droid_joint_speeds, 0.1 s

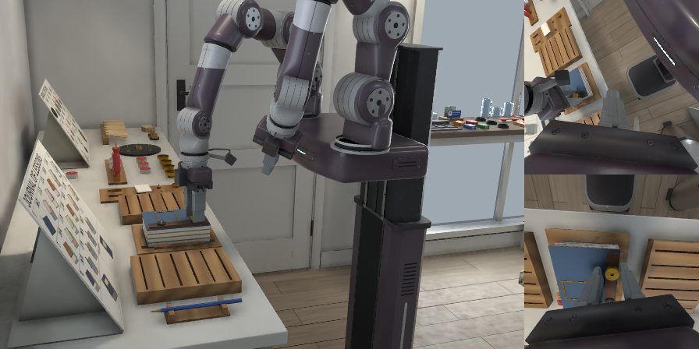R joints -32 36 32 88 0 24 18, 400 24 944, 1 1 -100, -23 97 0, 33. L joints 8 -11 41 137 65 35 -19, 242 98 1072, 3 -53 -85, -77 54 -36, 0. Torso joints 819. Base. Camera 645 1284 1426, -30 -91 -28, -95 30 3

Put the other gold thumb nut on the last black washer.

[-0.01, 0.03, -0.02, -0.05, -0.05, 0.07, -1.96, 0.65, 0.00, 0.00, 0.00, 0.00, 0.00, 0.00, 0.00, 1.00, 0.000, 0.000, 0.000, 0.00]
